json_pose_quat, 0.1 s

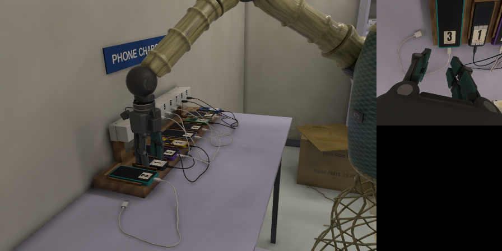R 841 37 947, 0 1 -100, -69 -72 -1, 48. Base. Camera 714 853 1356, 0 -93 -36, -100 2 -5
{"arm": {"position": [0.841, 0.037, 0.947], "rotation": [0.004, -0.928, 0.372, 0.000], "gripper": 0.048}, "base": [0.000, 0.000, 0.000]}

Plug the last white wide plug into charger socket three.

{"arm": {"position": [0.887, 0.070, 0.948], "rotation": [0.003, -0.850, 0.526, 0.002]}}
